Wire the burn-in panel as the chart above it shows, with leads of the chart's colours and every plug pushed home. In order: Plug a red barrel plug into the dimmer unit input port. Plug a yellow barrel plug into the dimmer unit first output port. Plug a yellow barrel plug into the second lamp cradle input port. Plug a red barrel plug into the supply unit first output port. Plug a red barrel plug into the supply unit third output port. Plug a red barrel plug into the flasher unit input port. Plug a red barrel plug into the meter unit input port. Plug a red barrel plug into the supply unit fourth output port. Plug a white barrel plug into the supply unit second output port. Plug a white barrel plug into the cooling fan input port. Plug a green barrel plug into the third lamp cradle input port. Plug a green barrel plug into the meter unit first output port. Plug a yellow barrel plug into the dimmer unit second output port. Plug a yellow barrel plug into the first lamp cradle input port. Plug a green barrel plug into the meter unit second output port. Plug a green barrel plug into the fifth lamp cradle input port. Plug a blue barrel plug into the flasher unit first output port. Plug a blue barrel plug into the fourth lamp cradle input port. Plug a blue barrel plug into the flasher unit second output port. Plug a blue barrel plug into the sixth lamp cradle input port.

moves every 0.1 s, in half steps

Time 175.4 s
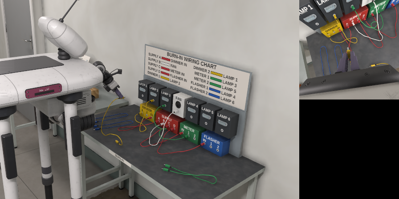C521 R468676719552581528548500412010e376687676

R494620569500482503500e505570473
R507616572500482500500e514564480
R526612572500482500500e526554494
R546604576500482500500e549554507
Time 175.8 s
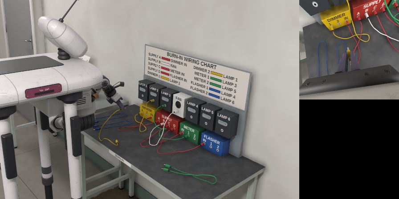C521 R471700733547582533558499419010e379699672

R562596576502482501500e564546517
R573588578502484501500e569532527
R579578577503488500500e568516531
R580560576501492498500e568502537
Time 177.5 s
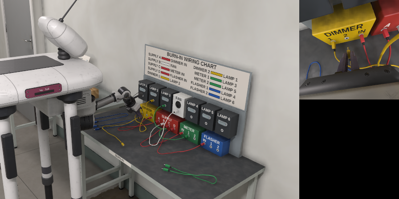C521 R496722759544581538566500425010e399693687

Re474420515
Re478416513
Re487416512
Re489414509
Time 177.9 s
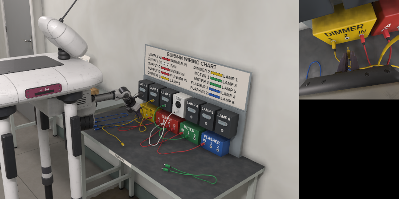C521 R496722759543581539567500426010e394677690

Re498412509
Re499426504
R500498500
hold
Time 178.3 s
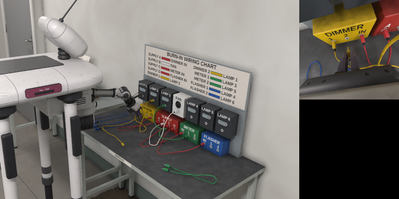C521 R496722759544581538567500425010e394663691

hold
R510496506
R521492512503500500500
R527492515
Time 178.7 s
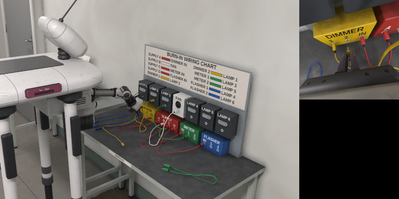C521 R498721760544581539567500425010e396663692

R524496515
R521500518
R521500518e528498510
R522500521e528494510
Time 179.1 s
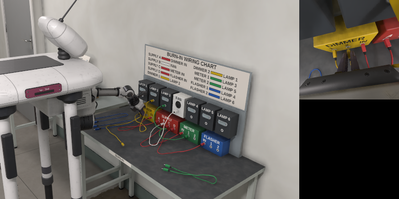C521 R503721763543581539567500425010e401664694

R522498521
R525498523
hold
R512502510
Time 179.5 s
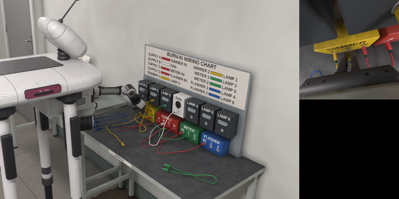C521 R504720765542583537566500425010e404663695

R506502505
R505502504
hold
hold
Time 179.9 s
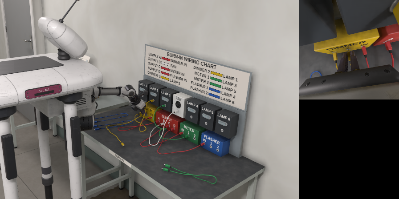C521 R504721765543582539567500425010e403663694

R491502492
R477502481
R465502473
R465498476
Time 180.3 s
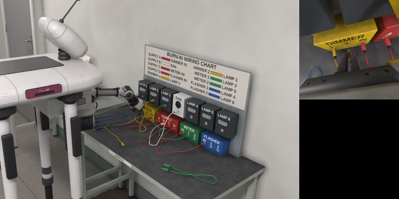C521 R500721762544581539567500425010e398663693

R471500481
R478502486e478492492
R489500491
R495500496
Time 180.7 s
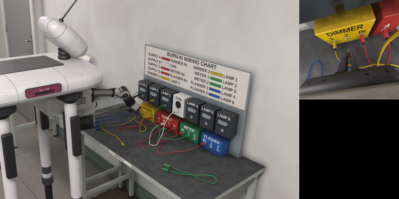C521 R496721759544581539567500425010e393662691

hold
R500500500
hold
hold
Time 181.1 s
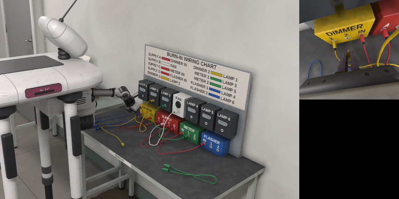C521 R496721758544581539567500425010e393662690

R521502515499502502500
R544504529
R546504529
R529502522
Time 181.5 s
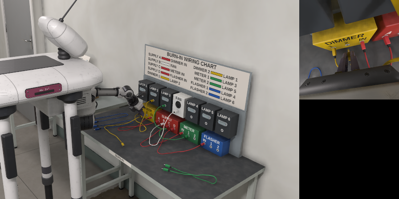C521 R502721763543582538566500425010e400664693

R517498517
R517500514
R514502512
R512500510
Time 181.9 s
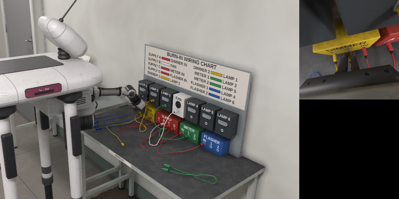C521 R505721765543582538566500425010e404665695

R511500509
R509500508
R508500506
R505500504e502494501
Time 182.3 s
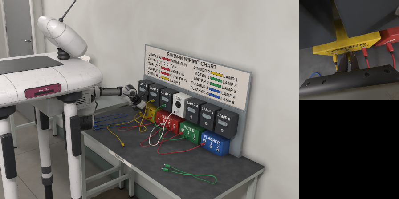C521 R505721766542583537566500425010e405664695

hold
hold
hold
R500502500500500500500
hold
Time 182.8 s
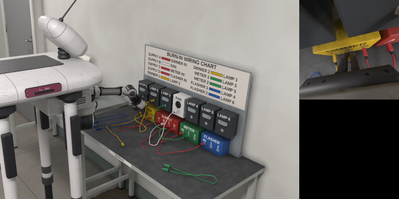C521 R505721766542582538566500425010e405663695

hold
hold
R502502501500500500510
hold
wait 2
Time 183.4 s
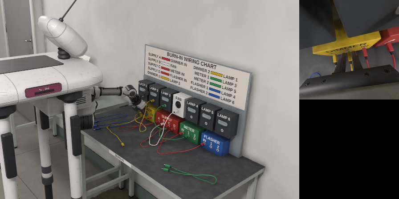C521 R505722766543582538566500425020e405664695

R498498499
R494496495501500498500
R488496490
R489500491
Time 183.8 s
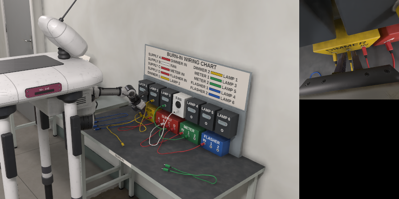C521 R504721765543582538566500425020e403664694

hold
hold
hold
hold
R499500502500500500480
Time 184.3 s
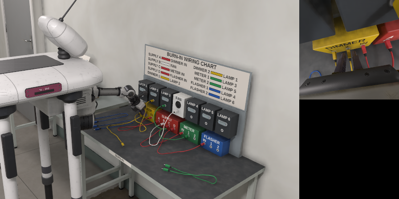C521 R503721764543582538566500425020e402664694

hold
R500500500
hold
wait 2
R503500503
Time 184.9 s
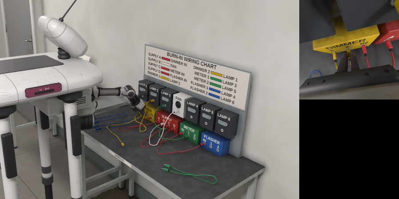C521 R503721764543582538566500425010e402664694

R509500508
R514500512
R518500515
R520500517503500497500
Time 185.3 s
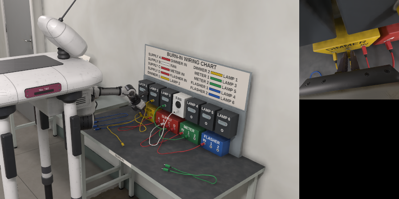C521 R504721765542583537566500425010e405664695

R515500513
R514500512
R508500506
R503500503
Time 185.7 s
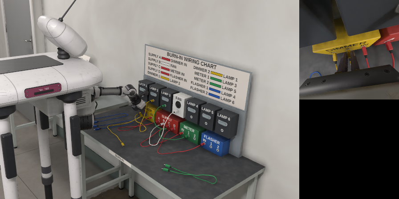C521 R504721765542583537566500425010e405664695

hold
hold
R500500500500500500500
hold
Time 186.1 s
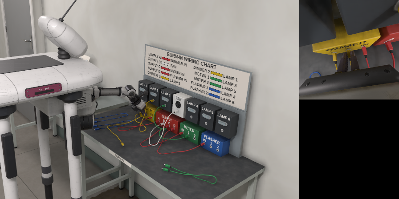C521 R504721765543582538566500425010e404664695

hold
hold
R500500500500500500514
hold
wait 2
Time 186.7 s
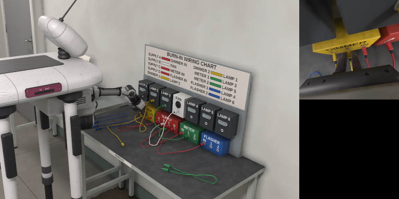C521 R504721765543582538566500425024e404664695

hold
R492490494501500498500
R480474483503500497500
R459458468
